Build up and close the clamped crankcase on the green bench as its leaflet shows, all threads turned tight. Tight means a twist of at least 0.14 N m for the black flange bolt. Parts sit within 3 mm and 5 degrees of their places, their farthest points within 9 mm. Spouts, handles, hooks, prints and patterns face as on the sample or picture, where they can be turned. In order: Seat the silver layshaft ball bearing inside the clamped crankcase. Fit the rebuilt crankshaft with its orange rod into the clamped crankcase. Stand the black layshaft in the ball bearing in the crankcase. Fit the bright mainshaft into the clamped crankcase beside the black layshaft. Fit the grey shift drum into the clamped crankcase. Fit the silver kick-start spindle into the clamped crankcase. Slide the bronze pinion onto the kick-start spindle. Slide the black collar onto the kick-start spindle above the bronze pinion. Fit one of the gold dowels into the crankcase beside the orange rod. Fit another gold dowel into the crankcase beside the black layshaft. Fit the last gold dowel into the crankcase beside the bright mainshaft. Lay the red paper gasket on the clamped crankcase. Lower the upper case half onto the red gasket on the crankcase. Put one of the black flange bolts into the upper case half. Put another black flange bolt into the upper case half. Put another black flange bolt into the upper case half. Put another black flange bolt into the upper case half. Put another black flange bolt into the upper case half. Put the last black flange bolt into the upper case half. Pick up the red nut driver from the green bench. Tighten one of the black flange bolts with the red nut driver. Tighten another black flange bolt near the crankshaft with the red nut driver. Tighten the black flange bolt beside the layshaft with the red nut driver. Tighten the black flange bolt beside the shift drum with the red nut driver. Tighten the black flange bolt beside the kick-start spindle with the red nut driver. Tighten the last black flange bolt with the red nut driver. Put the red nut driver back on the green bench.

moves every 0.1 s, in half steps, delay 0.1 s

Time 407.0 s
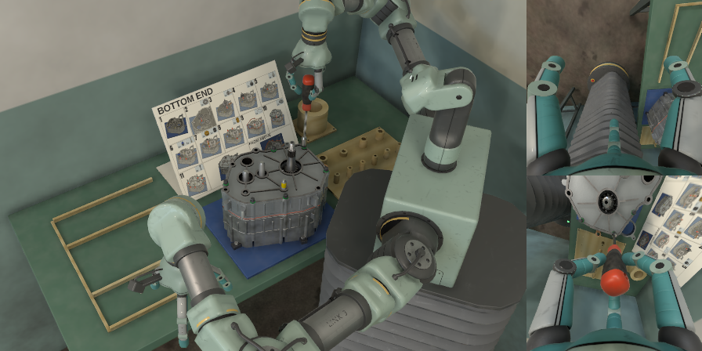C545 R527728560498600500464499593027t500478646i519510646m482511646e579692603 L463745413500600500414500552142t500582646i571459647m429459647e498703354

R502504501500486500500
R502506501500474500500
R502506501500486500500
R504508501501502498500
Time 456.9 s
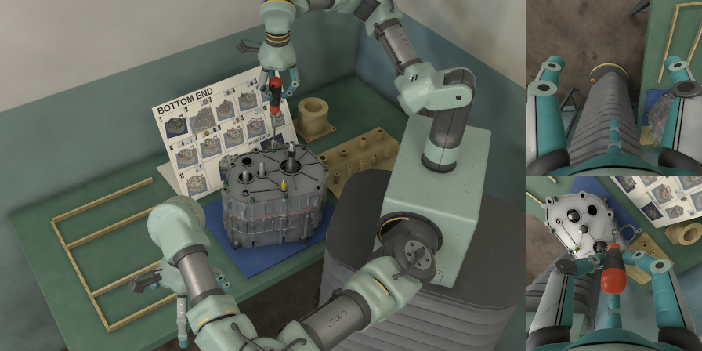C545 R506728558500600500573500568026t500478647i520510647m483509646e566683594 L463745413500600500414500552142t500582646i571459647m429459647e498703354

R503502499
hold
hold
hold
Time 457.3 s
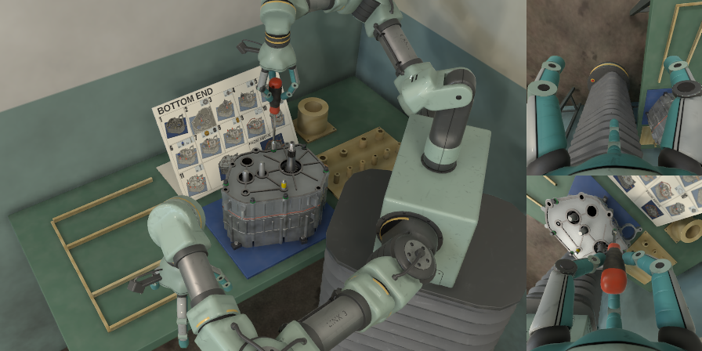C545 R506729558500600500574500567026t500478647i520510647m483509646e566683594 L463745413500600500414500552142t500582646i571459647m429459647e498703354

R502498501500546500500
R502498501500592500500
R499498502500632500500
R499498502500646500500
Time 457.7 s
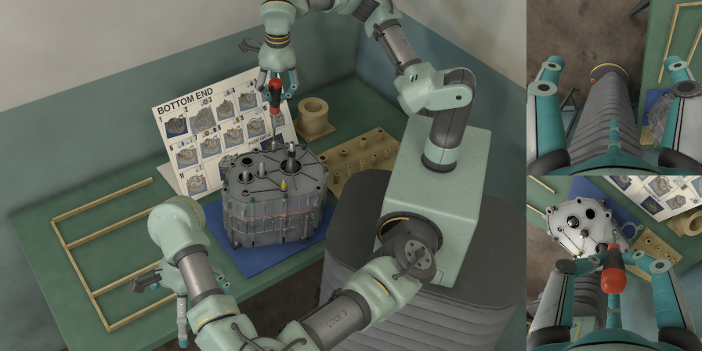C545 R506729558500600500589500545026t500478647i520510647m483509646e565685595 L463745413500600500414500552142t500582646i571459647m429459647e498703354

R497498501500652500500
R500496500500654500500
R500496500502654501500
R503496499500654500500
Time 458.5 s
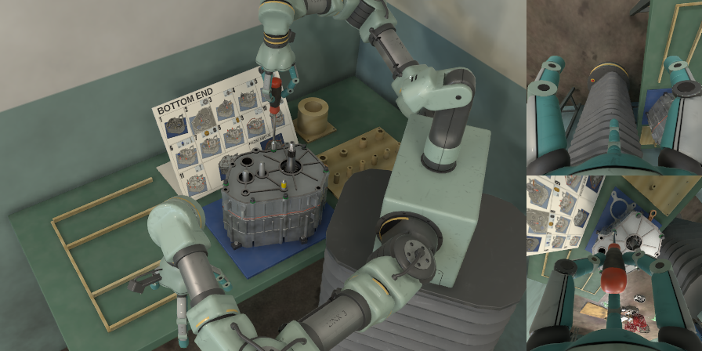C545 R506729558500600500549500413026t500478647i520510647m483509646e562689595 L463745413500600500414500552142t500582646i571459647m429459647e498703354

R503496499500654500500
R504496499500654500500
R503496499500654500500
R502498501500654500500
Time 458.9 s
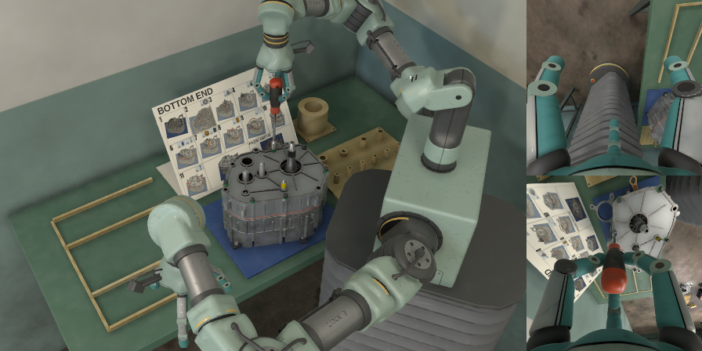C545 R505729558500600500469500405026t500478647i520510647m483509646e561692596 L463745413500600500414500552142t500582646i571459647m429459647e498703354

R503496499500654500500
R504498499499648502500t501510496i489490494m504496499
R504498499499610502500t500504499i496496499m501499500
Rt500499500i501500500m499500500
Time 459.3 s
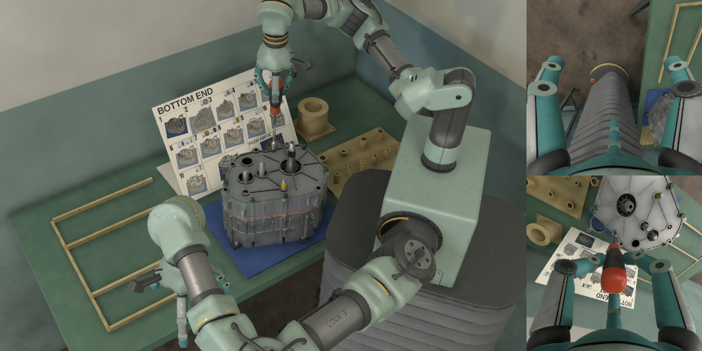C545 R505729558500600500409500458026t500478647i520510647m483510646e558696596 L463745413500600500414500552142t500582646i571459647m429459647e498703354

Rt500498500i502501500m498501500
R502498501t500497499i503501499m497502499
Rt500496500i503502500m496502500
Rt500497500i502501500
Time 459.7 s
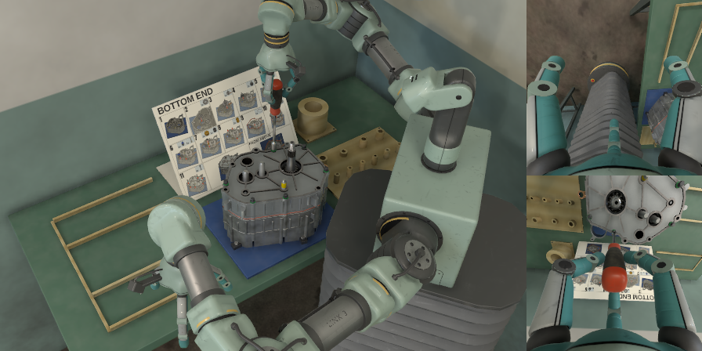C545 R505729558500600500401500485032t500475647i522512647m481511646e558698596 L463745413500600500414500552142t500582646i571459647m429459647e498703354

Ri501501500m497502500
R504498501500492500500
R504498501500450500500m498501500
R504498501500402500500
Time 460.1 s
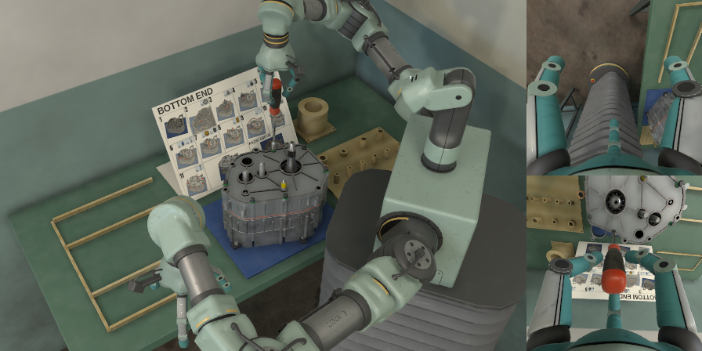C545 R505729558500600500401500484037t500473647i524513647m478513646e558698596 L463745413500600500414500552142t500582646i571459647m429459647e498703354

R503498499500364500500
R503498499500344500500
R503498499500336500500
R502498501500334500500
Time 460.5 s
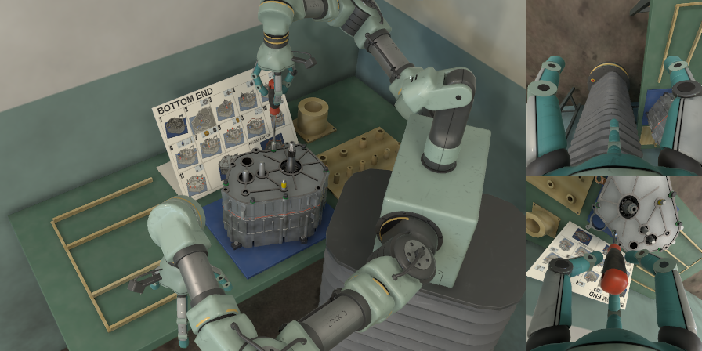C545 R505729558500600500427500432038t500473647i524513647m477513646e560695596 L463745413500600500414500552142t500582646i571459647m429459647e498703354

R502498501500334500500
R504500501500334500500
R504500501500332500500
R504500501502332501500
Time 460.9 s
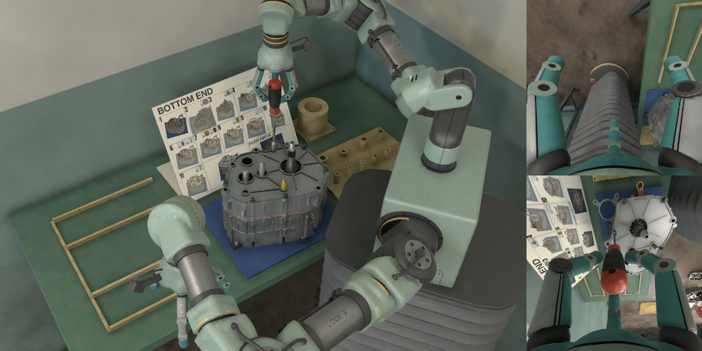C545 R505729558500600500518500402038t500473647i524513647m477513646e562689595 L463745413500600500414500552142t500582646i571459647m429459647e498703354

R503498499502332501500
R503498499500334500500
R503498499500334500500
R502498501500334500500
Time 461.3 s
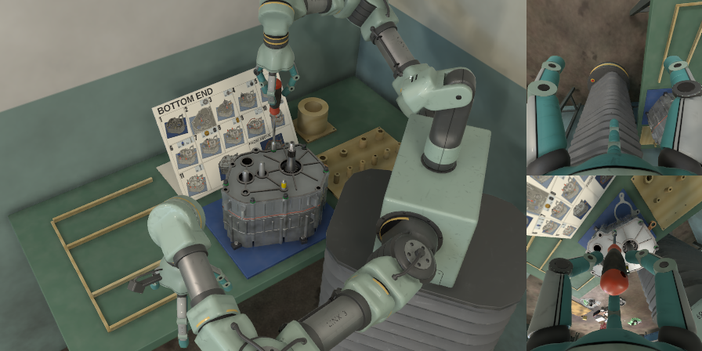C545 R505730558500600500588500453038t500473647i524513647m477513646e564686595 L463745413500600500414500552142t500582646i571459647m429459647e498703354

R504498501500332500500
R504498501500332500500
R504498499500332500500
R504498499500332500500
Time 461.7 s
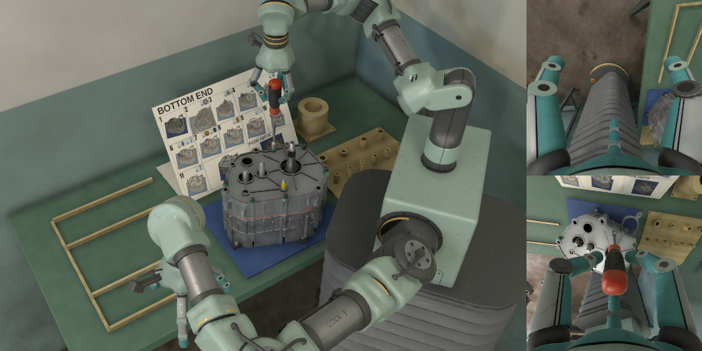C545 R505730558500600500592500540038t500473647i524513647m477513646e565683594 L463745413500600500414500552142t500582646i571459647m429459647e498703354

R503498499500332500500
R502500501500332500500
R502498501500334500500
R502498501500334500500
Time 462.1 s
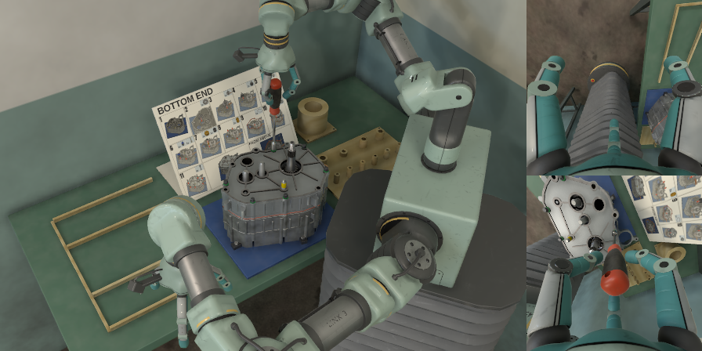C545 R505730558500600500526500597038t500473647i524513647m477513646e566681593 L463745413500600500414500552142t500582646i571459647m429459647e498703354

R504498501500334500500
R504498501500332500500
R504498501500332500500
R503500499500340500500t500505500i495498500m503499501
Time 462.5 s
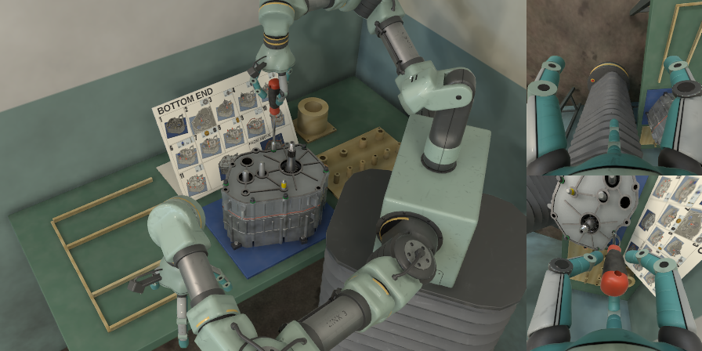C545 R505730558500600500451500587038t500473647i524513647m477513646e567680593 L463745413500600500414500552142t500582646i571459647m429459647e498703354

R503500499500382500500t500506500m504498501
Rt500506500i495498500m504498500
R504498501500470500500t500502499i498499499m502499499
Rt500505498i494496497m507496497
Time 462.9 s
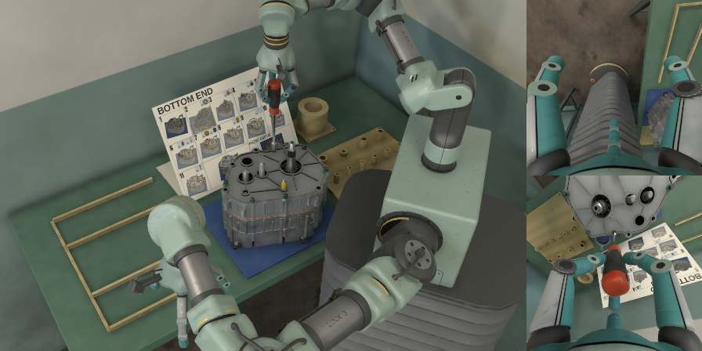C545 R505730558500600500406500534030t500478647i520512647m479512647e567679592 L463745413500600500414500552142t500582646i571459647m429459647e498703354

Rt500509496i489493494m512493494
Rt500511495i486492493m514492493
hold
hold
R503496499500550500500
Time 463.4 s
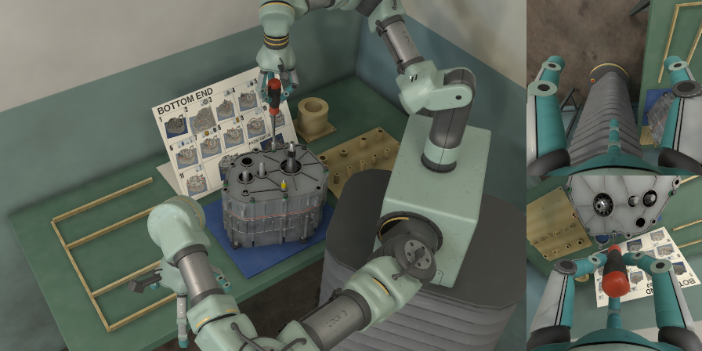C545 R506730558500600500405500530027t500479646i519511646m481511646e567679592 L463745413500600500414500552142t500582646i571459647m429459647e498703354

R503496499500600500500
R502496501500642500500
R502496501500658500500
R502496501500664500500
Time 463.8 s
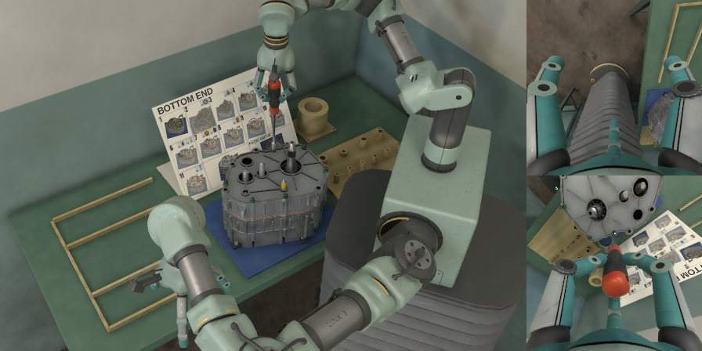C545 R506730558500600500423500564027t500479646i519511646m481511646e567679592 L463745413500600500414500552142t500582646i571459647m429459647e498703354

R503496499499666502500
R504496499499666502500
R504496499499666502500
R504496499500666500500
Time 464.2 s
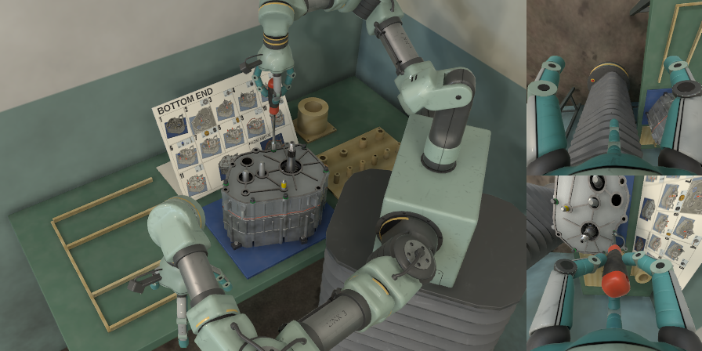C545 R505730558500600500500500600027t500479646i519511646m481511646e566681593 L463745413500600500414500552142t500582646i571459647m429459647e498703354

R502496501500666500500
R502496501500666500500
R503496499500666500500
R503498499500668500500
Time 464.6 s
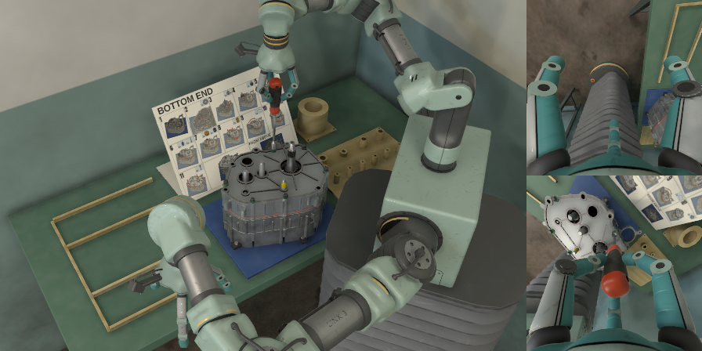C545 R505730558500600500578500563027t500479646i519510646m481511646e565683594 L463745413500600500414500552142t500582646i571459647m429459647e498703354

R503496499500668500500
R502498501500666500500
R504496501500666500500
R504496501499666502500
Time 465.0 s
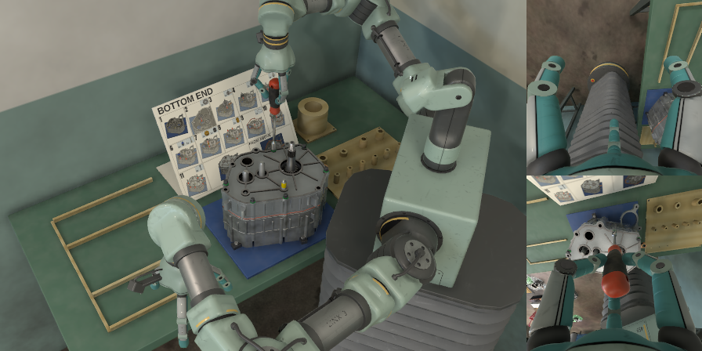C545 R505730558500600500595500468027t500479646i519510646m481511646e563687595 L463745413500600500414500552142t500582646i571459647m429459647e498703354

R504496499500666500500
R503496499500666500500
R503498499500666500500
R503498499500668500500
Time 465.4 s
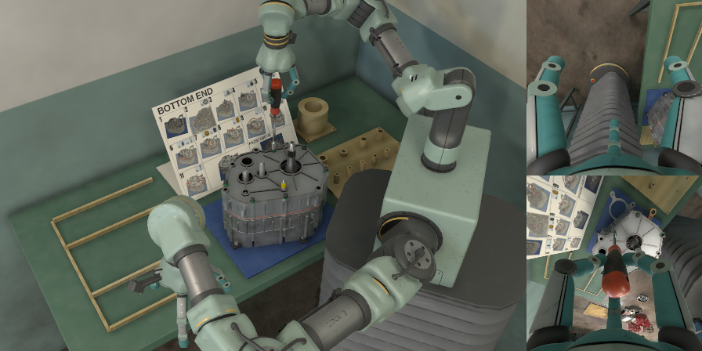C545 R506730558500600500545500411027t500479646i519510646m481511646e563689595 L463745413500600500414500552142t500582646i571459647m429459647e498703354

R502498501500668500500
R502496501500666500500e480532501
R502496501500666500500
R503496499500666500500
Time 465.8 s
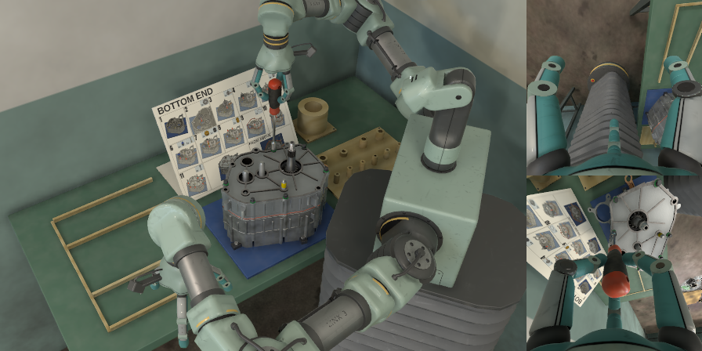C545 R505730558500600500458500409027t500479646i519510646m481511646e561693596 L463745413500600500414500552142t500582646i571459647m429459647e498703354

R503496499499658502500t500507497i489495496m510494496
R504496499500618500500t500502499i496498499m503498499
Rt500499500i501500500m499500500
R504498499500530500500t500498500i502501500m498501500
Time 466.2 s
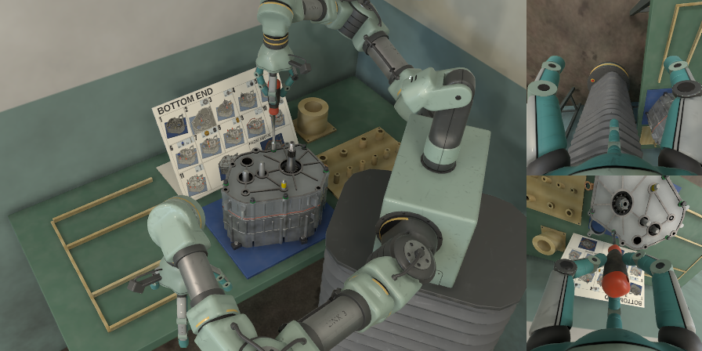C545 R505730558500600500403500475029t500479646i519511646m480512647e558698596 L463745413500600500414500552142t500582646i571459647m429459647e498703354

Rt500497500i503502500m497502500
hold
Rt500498500m499501500
Rt500498500
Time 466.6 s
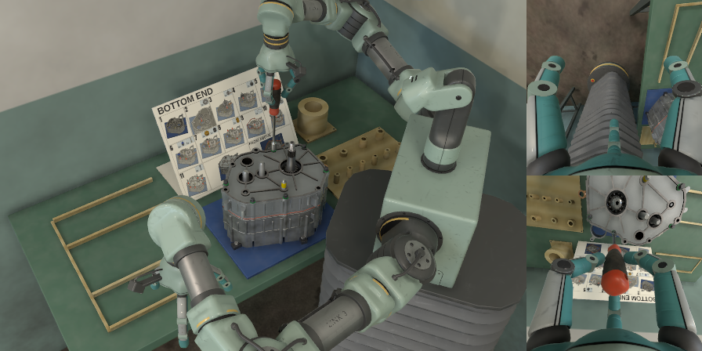C545 R506730558500600500402500482035t500475646i522512647m477513647e558698596 L463745413500600500414500552142t500582646i571459647m429459647e498703354

R502498501500492500500
R502498501500450500500m499500500
R502498501500402500500t500499500i501501500
R504498501500362500500
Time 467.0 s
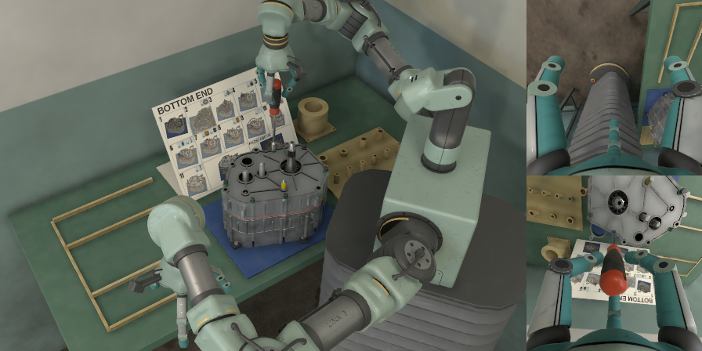C545 R505730558500600500404500471037t500474646i523513647m477513647e558698596 L463745413500600500414500552142t500582646i571459647m429459647e498703354

R504498501500344500500
R504498499500336500500
R503498499500334500500
R503498499500332500500
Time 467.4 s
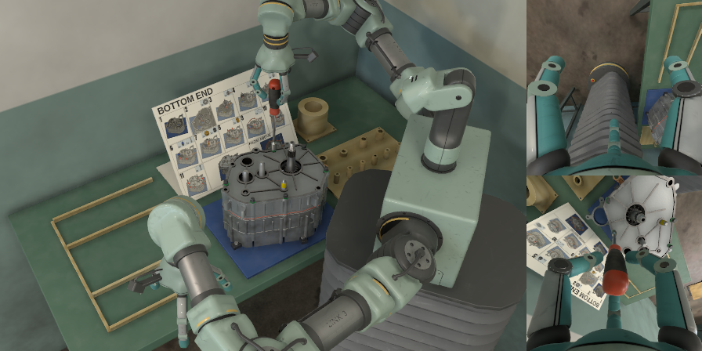C545 R506730558500600500466500406038t500473646i524514647m476513647e561693596 L463745413500600500414500552142t500582646i571459647m429459647e498703354

R502498501500332500500
R502498501500332500500
R504498501500334500500
R504498501500334500500
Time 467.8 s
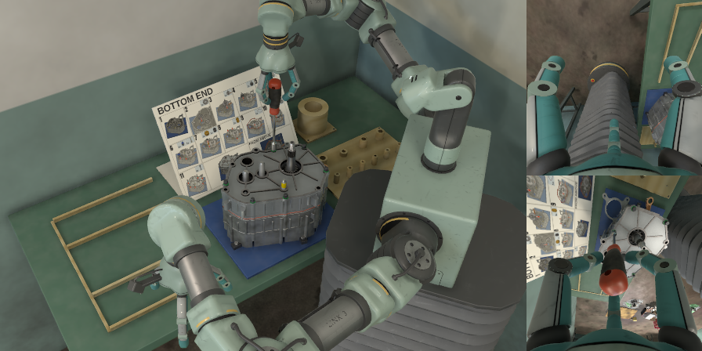C545 R505730558501600500553500415038t500473646i524514647m476513647e563689595 L463745413500600500414500552142t500582646i571459647m429459647e498703354

R504496499500334500500
R503498499500332500500
R503498499500332500500
R502498501500332500500
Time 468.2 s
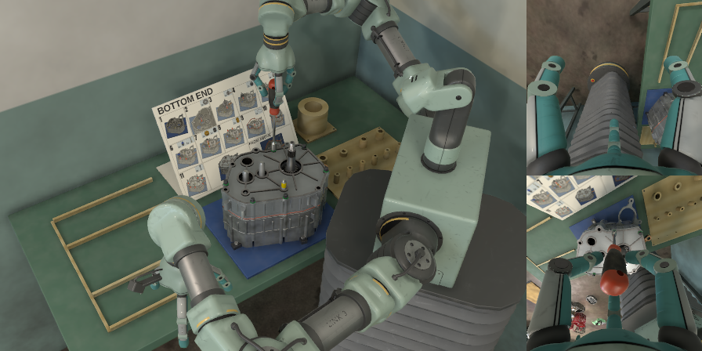C545 R506730558501600500597500477038t500473646i524514647m476513647e564686595 L463745413500600500414500552142t500582646i571459647m429459647e498703354

R504498501500332500500
R502498501500332500500
R504498501500334500500
R502498501500334500500
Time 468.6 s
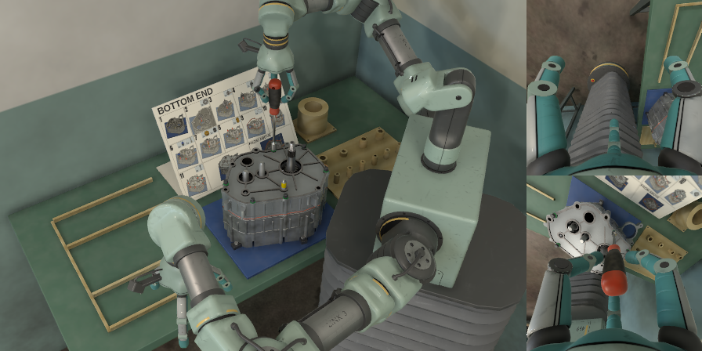C545 R505730558500600500571500570038t500473646i524514647m476513647e565683594 L463745413500600500414500552142t500582646i571459647m429459647e498703354

R504498501500334500500
R503498499500332500500
R504498499500332500500
R503498499500332500500
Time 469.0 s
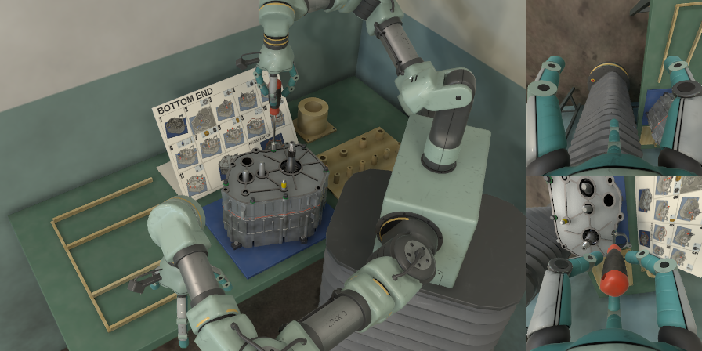C545 R505730558500600500501500600038t500473646i524514647m476513647e566681593 L463745413500600500414500552142t500582646i571459647m429459647e498703354

R502498501500332500500
R502498501500332500500
R504498501500342500500t500503500i496498500m504498500
R504498501500384500500t500504500m505498500
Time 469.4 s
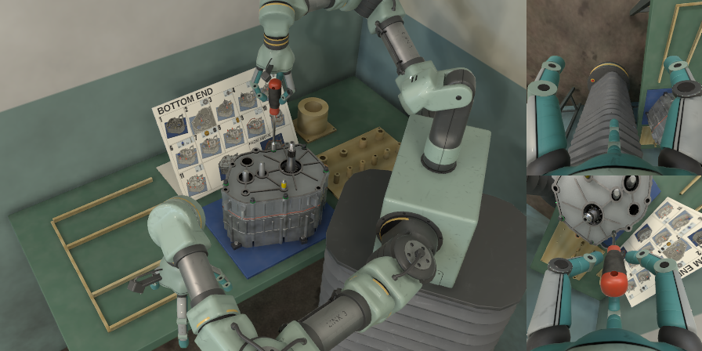C545 R505730558500600500422500563038t500473646i524513647m476513647e567679593 L463745413500600500414500552142t500582646i571459647m429459647e498703354

R504498501500432500500t500504500i496498500m505498500
Rt500504500i496497500m504497500
Ri499500500m501499500
Rt500503498i494497497m506497497
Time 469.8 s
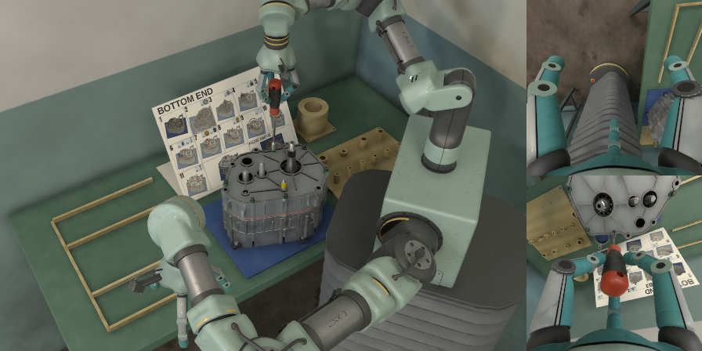C545 R505730558500600500404500528030t500477647i520512647m480511647e567679592 L463745413500600500414500552142t500582646i571459647m429459647e498703354

Rt500507496i489494494m511494494
Rt500510496i486491493m515492493
Ri487493494m514493493
R503496499
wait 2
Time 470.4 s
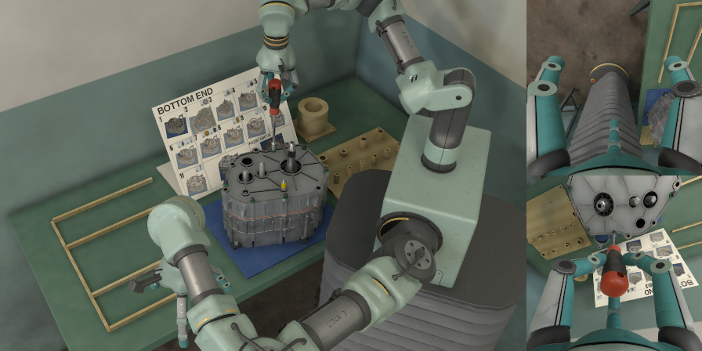C545 R505730558500600500404500528027t500479646i519511646m482510646e567679592 L463745413500600500414500552142t500582646i571459647m429459647e498703354

R502496501500548500500
R502496501500598500500
R504496501500640500500
R504496501500658500500
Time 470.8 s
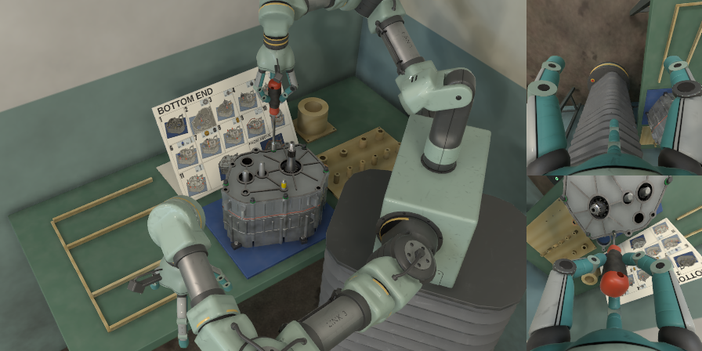C545 R505730558500600500415500553027t500479646i519511646m482511646e567679592 L463745413500600500414500552142t500582646i571459647m429459647e498703354

R504496501500664500500
R503496499500666500500
R503496499500668500500
R503496499499668502500
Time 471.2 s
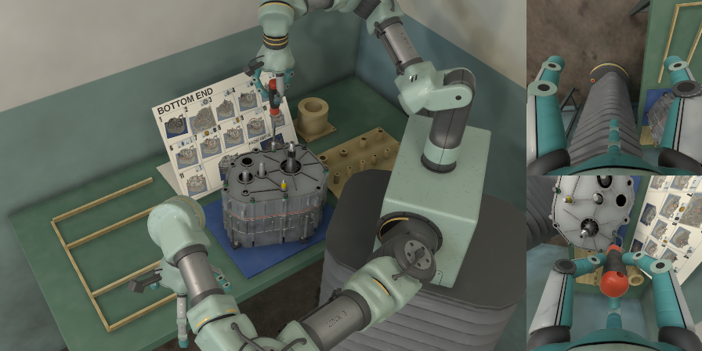C545 R505730558501600500497500600027t500479646i519511646m482511646e566681593 L463745413500600500414500552142t500582646i571459647m429459647e498703354

R504498499499668502500
R504496499500668500500
R504496501500668500500
R502496501500666500500
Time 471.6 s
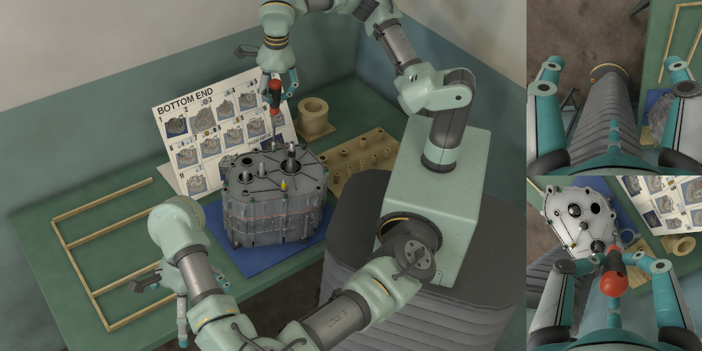C545 R506730558500600500577500564027t500479646i519511646m482511646e565683594 L463745413500600500414500552142t500582646i571459647m429459647e498703354

R502498501500666500500
R503498499500666500500
R503498499500668500500
R504496499500668500500
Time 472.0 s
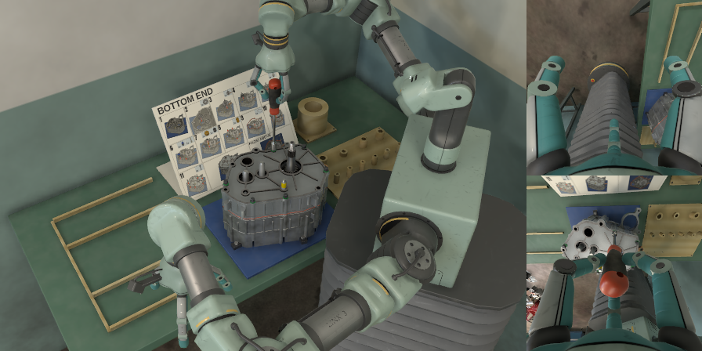C545 R505730558500600500598500481027t500479646i519511646m482511646e564686595 L463745413500600500414500552142t500582646i571459647m429459647e498703354

R504496499500668500500
R504496499500668500500
R502496501500668500500
R502498501500666500500
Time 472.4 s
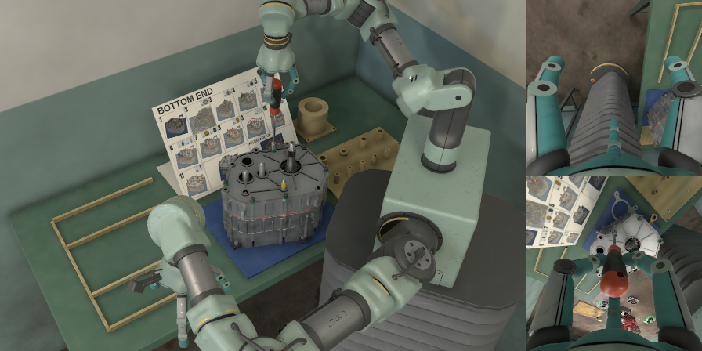C545 R506730558500600500546500411027t500479646i519511646m482511646e563689595 L463745413500600500414500552142t500582646i571459647m429459647e498703354

R502496501500666500500
R503498499500666500500
R503496499499668502500
R503496499499668502500
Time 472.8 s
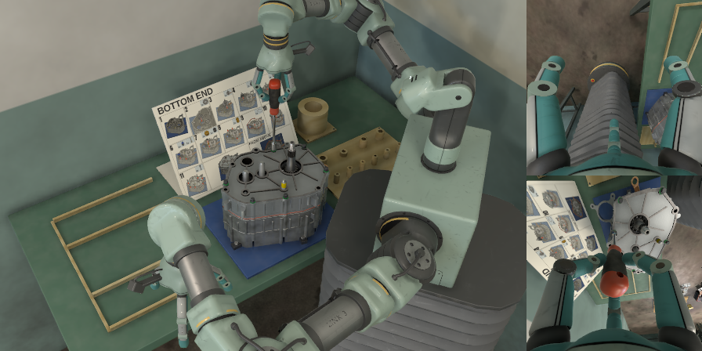C545 R505730558500600500460500408027t500479646i519511646m482511646e561693596 L463745413500600500414500552142t500582646i571459647m429459647e498703354

R503496499499668502500
R502498501500658500500t500507497i490495496m510495496
R504498501500618500500t500502499i496498499m504498499
Rt500499500i501500500m499500500
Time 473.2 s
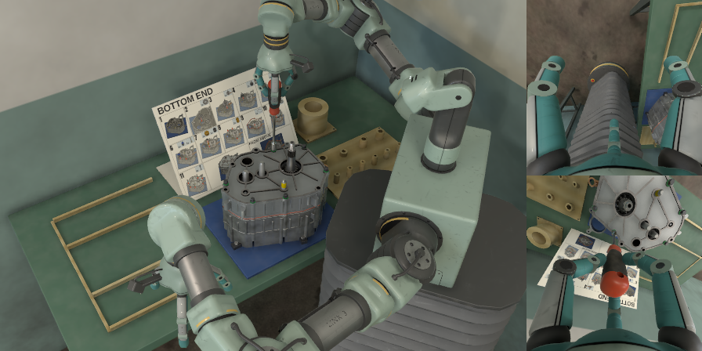C545 R505730558500600500408500462027t500479646i519511646m482511646e559696596 L463745413500600500414500552142t500582646i571459647m429459647e498703354

Rt500498500i502501500m498501500
R503498499t500497500i503502500m497502500
hold
hold
